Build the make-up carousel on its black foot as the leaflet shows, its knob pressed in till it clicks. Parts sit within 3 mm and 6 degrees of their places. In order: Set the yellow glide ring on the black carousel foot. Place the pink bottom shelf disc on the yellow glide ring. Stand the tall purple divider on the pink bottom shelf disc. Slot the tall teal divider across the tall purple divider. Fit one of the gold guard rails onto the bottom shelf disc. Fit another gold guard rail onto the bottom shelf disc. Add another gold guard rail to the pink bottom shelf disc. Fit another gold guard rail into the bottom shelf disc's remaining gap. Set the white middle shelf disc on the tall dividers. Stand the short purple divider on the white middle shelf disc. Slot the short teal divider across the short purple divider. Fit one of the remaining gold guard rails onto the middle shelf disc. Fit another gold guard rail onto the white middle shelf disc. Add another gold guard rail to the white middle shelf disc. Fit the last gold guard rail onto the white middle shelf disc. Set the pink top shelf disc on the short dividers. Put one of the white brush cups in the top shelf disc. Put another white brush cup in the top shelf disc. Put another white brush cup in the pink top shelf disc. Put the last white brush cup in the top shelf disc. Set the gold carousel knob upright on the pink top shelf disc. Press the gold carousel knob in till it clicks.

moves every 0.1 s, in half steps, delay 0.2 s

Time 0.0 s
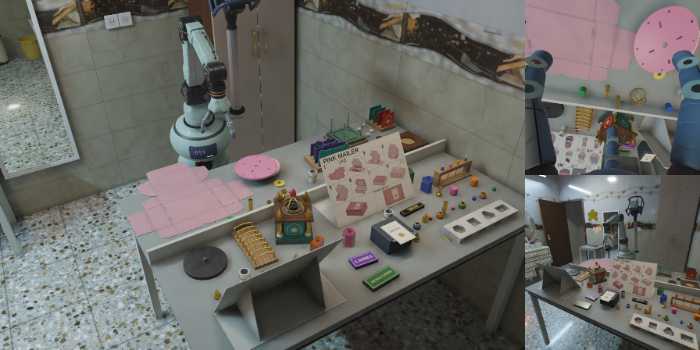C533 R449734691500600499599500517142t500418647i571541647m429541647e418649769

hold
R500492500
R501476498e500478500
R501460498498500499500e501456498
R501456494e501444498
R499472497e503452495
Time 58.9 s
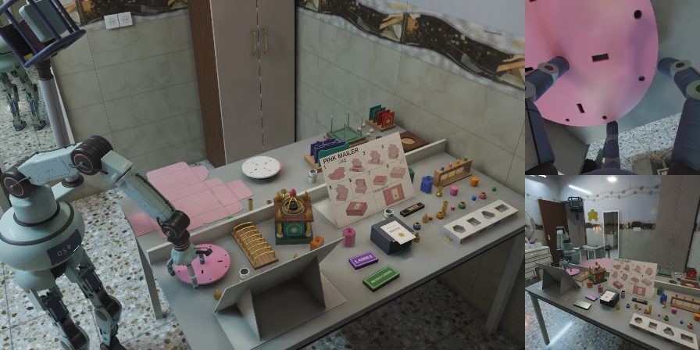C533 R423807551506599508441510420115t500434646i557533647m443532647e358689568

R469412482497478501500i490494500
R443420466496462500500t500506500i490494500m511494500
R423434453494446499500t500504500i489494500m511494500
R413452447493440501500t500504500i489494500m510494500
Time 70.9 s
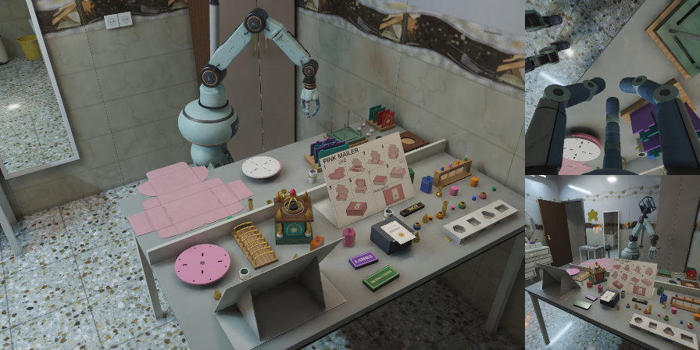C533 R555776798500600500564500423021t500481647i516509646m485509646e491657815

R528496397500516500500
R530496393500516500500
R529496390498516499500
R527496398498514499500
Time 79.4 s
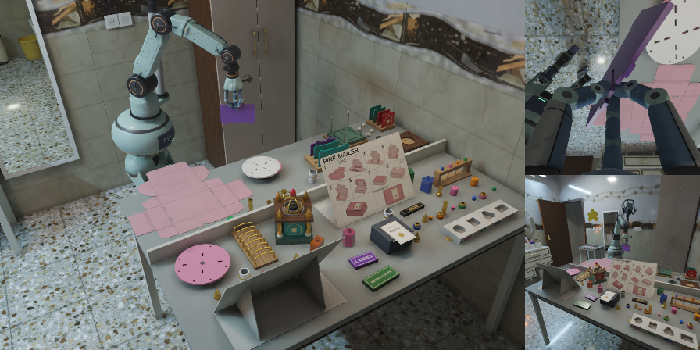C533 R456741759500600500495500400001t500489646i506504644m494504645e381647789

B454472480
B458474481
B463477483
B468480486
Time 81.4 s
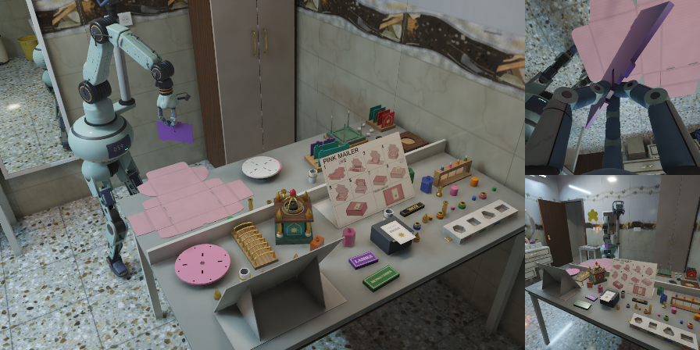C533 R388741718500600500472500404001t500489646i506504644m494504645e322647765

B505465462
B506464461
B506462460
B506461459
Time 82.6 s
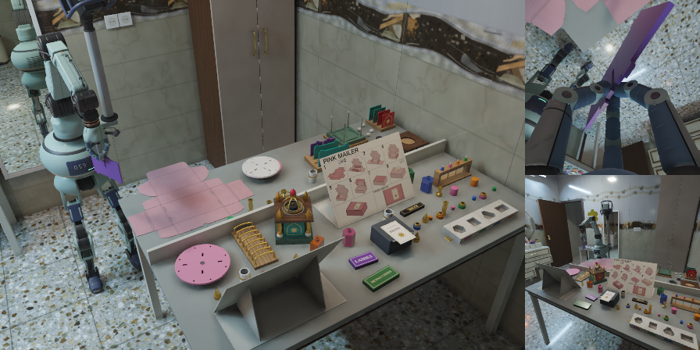C533 R326741649500600500440500420001t500489646i506504644m494504645e281647716

B505472471
B504475474
B503478477
B503482480
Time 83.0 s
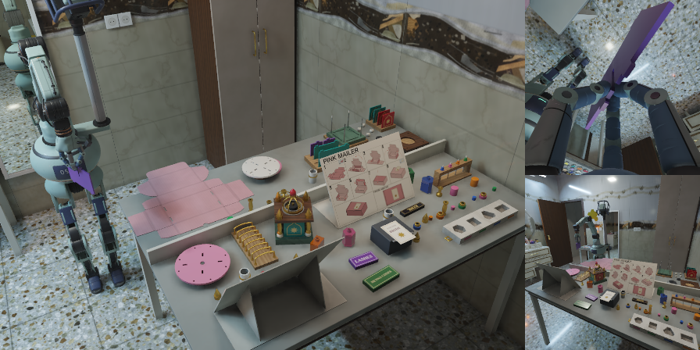C533 R304741634500600500433500426001t500489646i506504644m494504645e266647705

B503486484
B502489488
B501492492
B501496496
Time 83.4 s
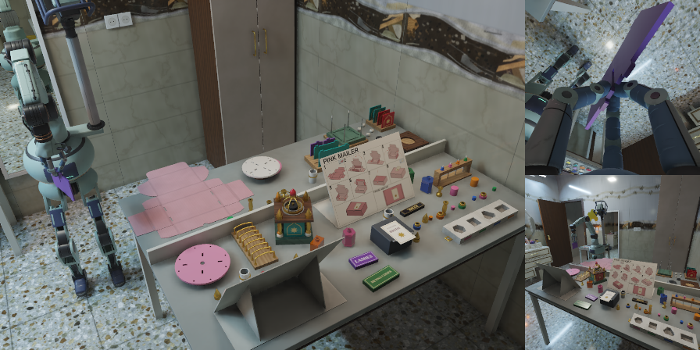C533 R290741626500600500428500430001t500489646i506504644m494504645e257647699

hold
hold
hold
hold
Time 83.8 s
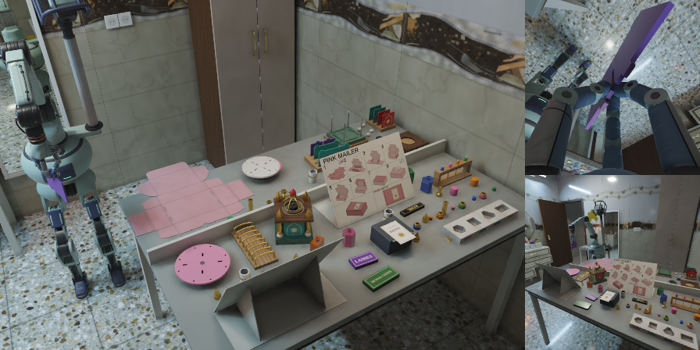C533 R287741624500600500427500432001t500489646i506504644m494504645e254647698

hold
Rt500526482 B502500501
B507498503
B514496507
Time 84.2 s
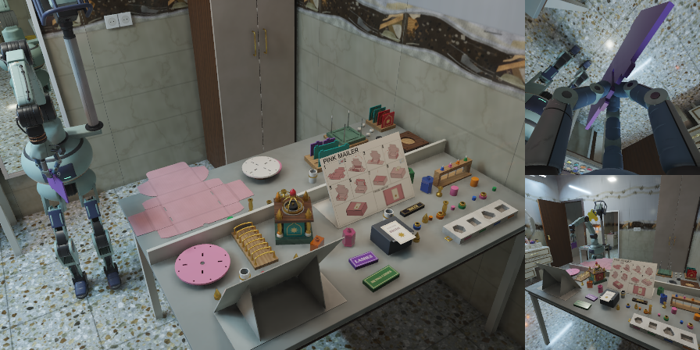C533 R287741624500600500427500432001t500489646i506504644m494504645e254647698

B522493511
B530491514
B537489518
B542488521
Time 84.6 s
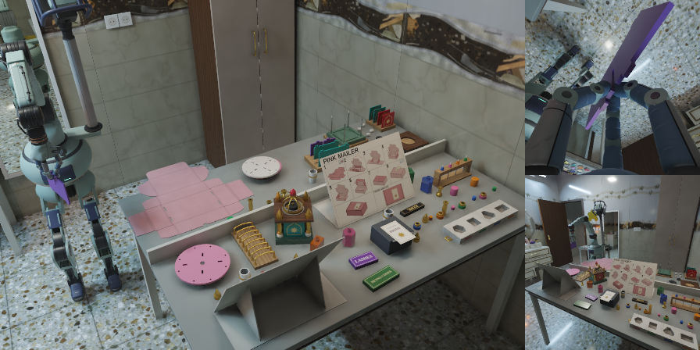C533 R290741620500600499428499430001t500490646i506504644m494504645e255647692

B548487524
B553486526
B558484528
B562483530
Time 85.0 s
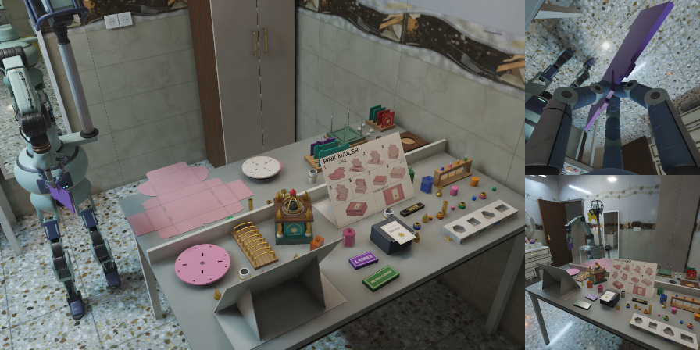C533 R299741604500600500433499426001t500490646i506504644m494504645e260647675

B564483531
B567482532
B567482533
B568482534
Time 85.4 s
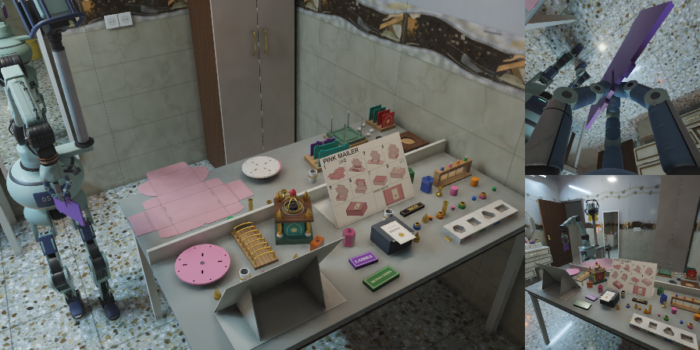C533 R313741583500600500440499420001t500490646i506504644m494504645e269647650

B568482533
B565482531
B564483531
B560484530
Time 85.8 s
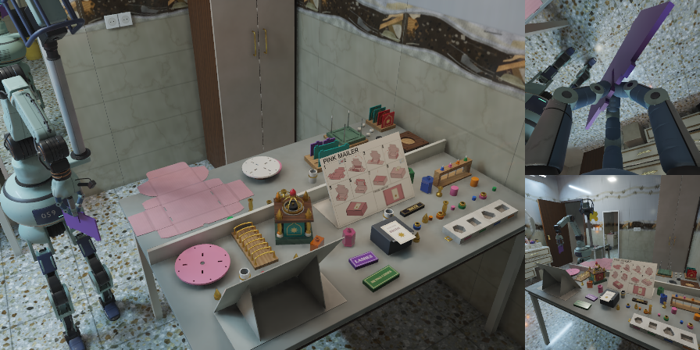C533 R332741560500600500448500414001t500490646i506504644m494504645e281647623

B556485528
B552486525
B546487522
B540488520
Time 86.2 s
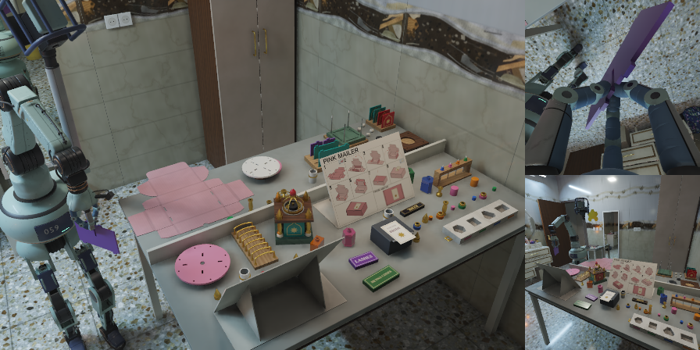C533 R352741542500600500456500410001t500490646i506504644m494504645e295647599

B534490517
B527492513
B520495510
B512497506
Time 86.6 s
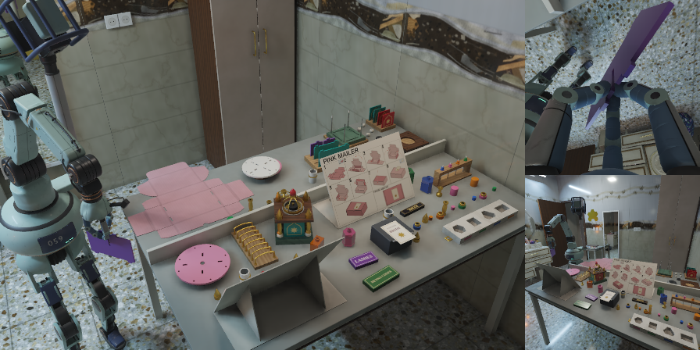C533 R365741530500600500462500407001t500490646i506504644m494504645e305647584

B505498502
hold
hold
hold
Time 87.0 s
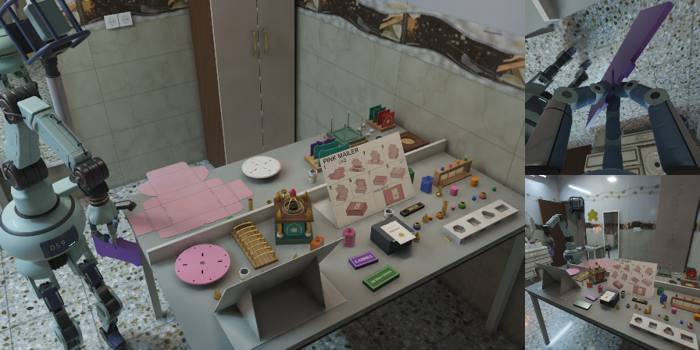C533 R371741527500600500464500407001t500490646i506504644m494504645e309647579

hold
hold
hold
hold
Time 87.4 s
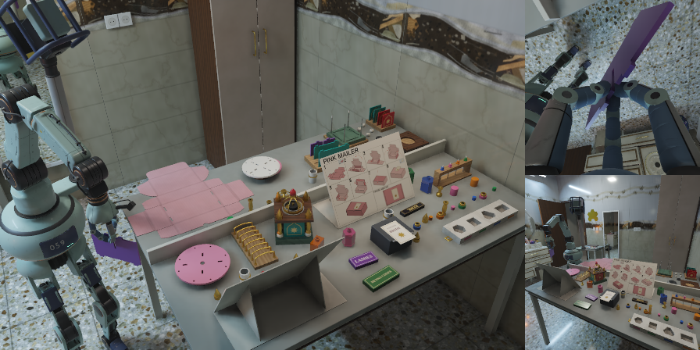C533 R370741527500600500464500407001t500490646i506504644m494504645e308647579

R523506513500496500500
R546516528500490500500
R569526541501486498500
R586530550501484498500
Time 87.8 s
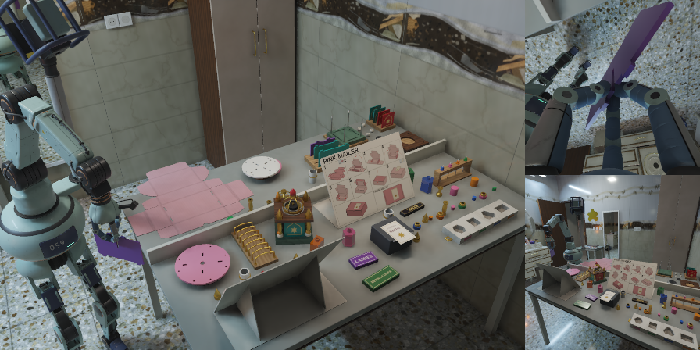C533 R373742529500600500466500406001t500490646i506504644m494504645e310647579

R599534557501482498500
R601536561501480498500
R605538563502478497500
R603536562502478497500
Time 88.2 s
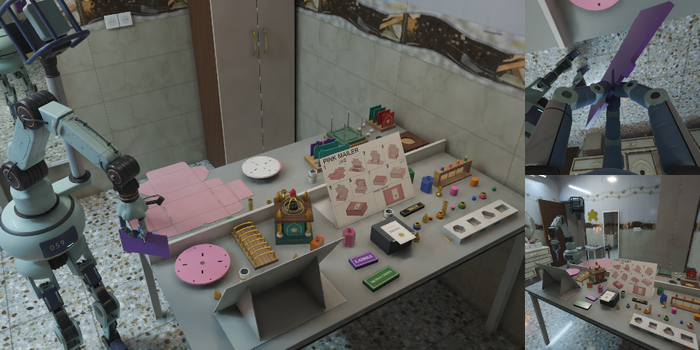C533 R393749541500600500479500402001t500490646i506504644m494504645e320653580

R600534558502480497500
R599538557502480497500
R585542549499482497500
R568550542499486497500
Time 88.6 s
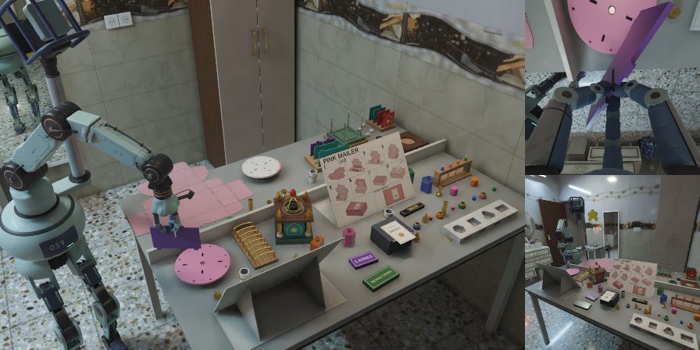C533 R415757555501600502495502400001t500490646i506504644m494504645e336664582

R543554526502490497500
R523558513501494498500
R510550503501496498500
R502542501
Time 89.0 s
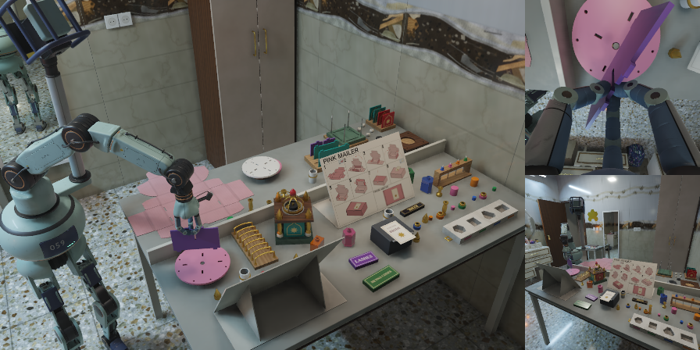C533 R428768563502600502504502400001t500490646i506504644m494504645e347677585

R498522499
hold
hold
R504516500497498501500
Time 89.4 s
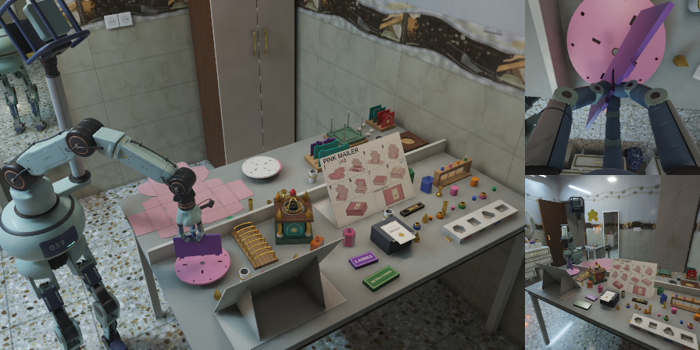C533 R429776563502600502506502400001t500490646i506504644m494504645e350681584

R510532503496496500500
R508534502
R503524502
R500512500
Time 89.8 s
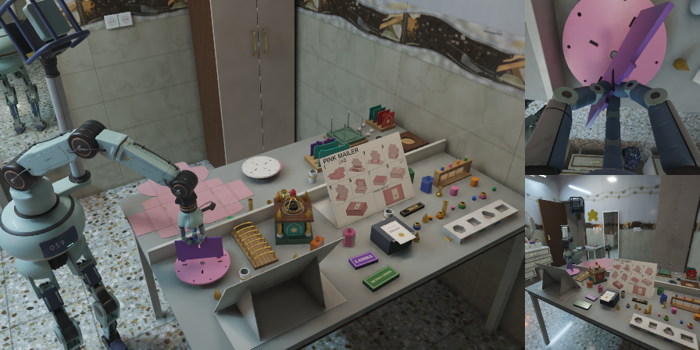C533 R430780563502600501508500400001t500490646i506504644m494504645e351683585

R500502500
hold
hold
R501502498499500502500
R501504498501500503500
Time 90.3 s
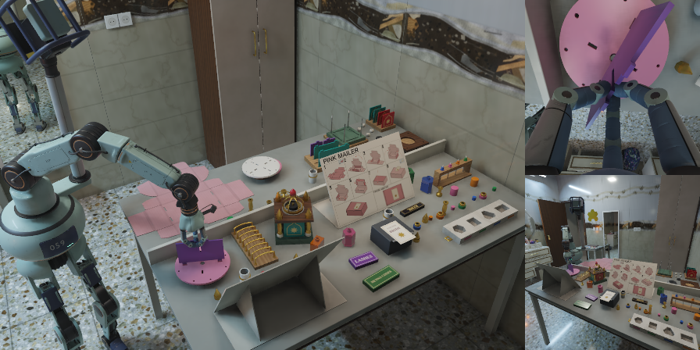C533 R430782563502600500508500400001t500490646i506504644m494504645e352685585

hold
hold
R498500499
hold
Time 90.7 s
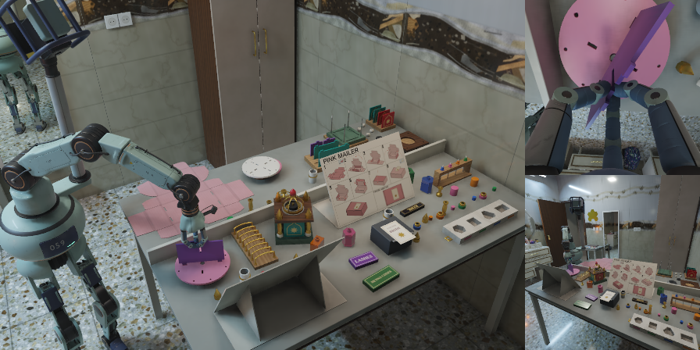C533 R430783563501600501508501400001t500490646i506504644m494504645e353686584

R500500500
R502502501
R500506500
R500508500
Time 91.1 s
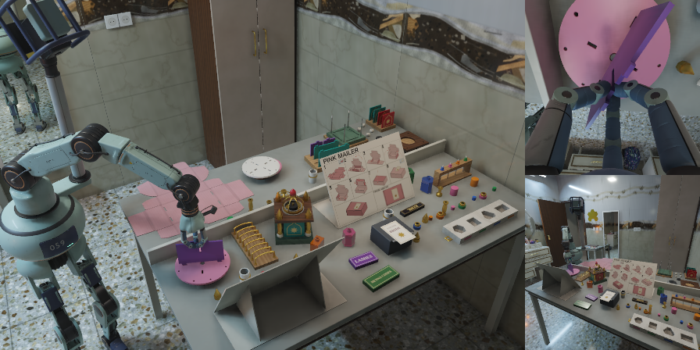C533 R430783563501600501508501400001t500490646i506504644m494504645e353686584

R500506500
R500506500
R500506500
R500508500
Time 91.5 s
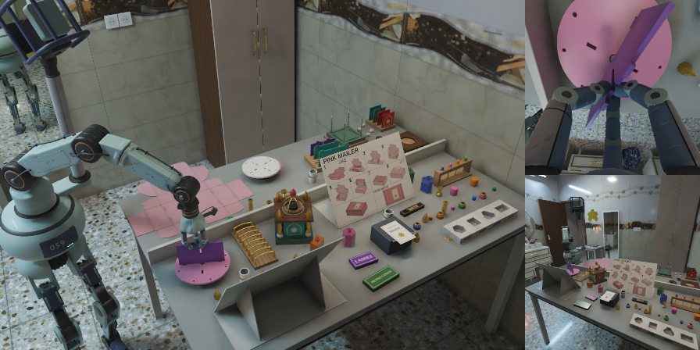C533 R430785563501600501508501400001t500490646i507504644m494504645e353687584

R500506500
R500500500
hold
R500500500
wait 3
Rt500515491i493492495m505490495
Rt500501500i499499500m501499500
Rt500498500i502501500m498501500
Rt500496500i504502500m497502500
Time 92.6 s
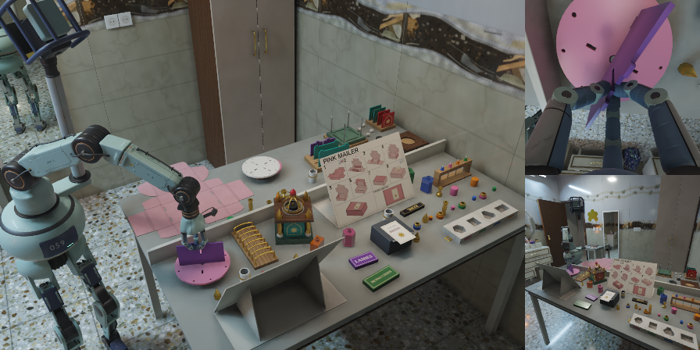C533 R430786563501600501508501400002t500489646i506505645m494505645e353688584

Rt500497499m496501499
Ri503501500m497501500
Rm497501500
Rt500499500i503501501m497502501
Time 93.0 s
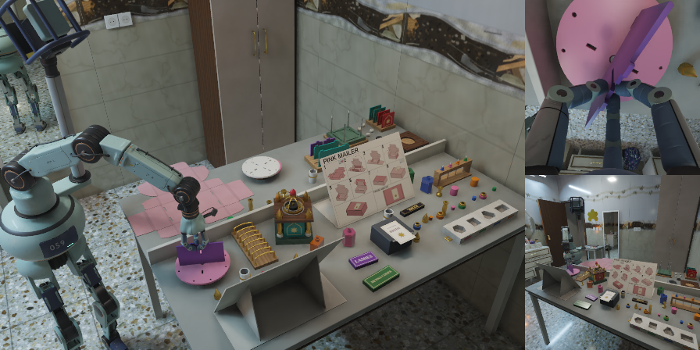C533 R430786563501600501508501400009t500485646i510507645m491506645e353688584

Ri503501501m496501501
R499500497t500499501
Ri502501501m498501501
hold
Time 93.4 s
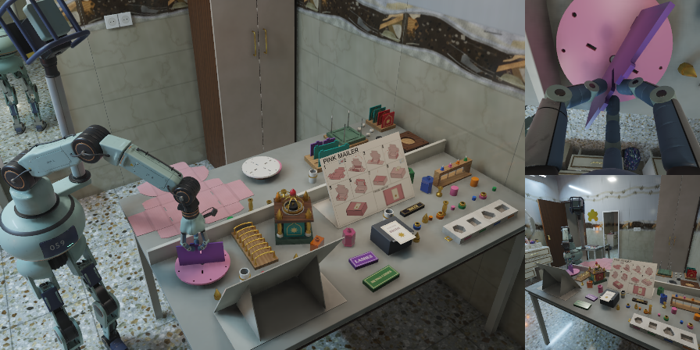C533 R430786563501600501508501400015t500484646i513507645m487508645e353688584

hold
R497474498
R489450491t500498500i502501501m498501501
R461440476500496500500
R431444459500492500500i502501500m498501500
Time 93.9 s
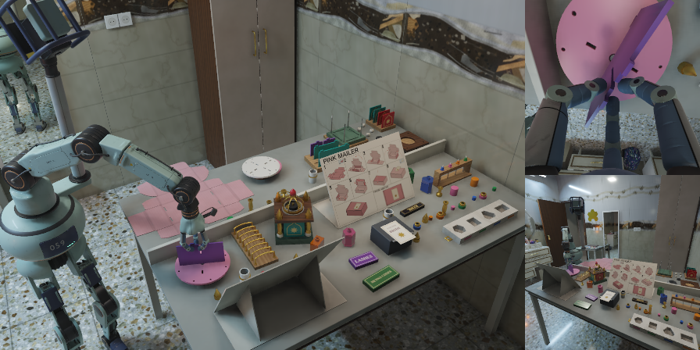C533 R430784563501600501508501400017t500483647i514508646m486508646e353686584

R408458447500492500500m499500500
R398478441499490502500
R394494439499490502500
R394502439501490503500
